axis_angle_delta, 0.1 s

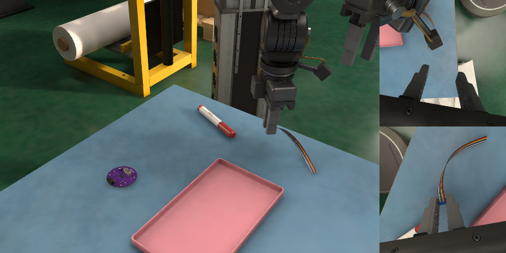R 519 -110 60, -1 0 -100, 100 -2 -1, 13. L 568 16 235, 0 -8 -100, -44 90 -7, 46. Camera 1177 -363 548, -81 10 -58, 13 99 0

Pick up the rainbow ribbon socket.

right position: 0.1 0.3 -2.9; rotation: -0.06 -0.01 1.00 1.4; gripper: 0.0
left position: 0.0 -0.1 0.0
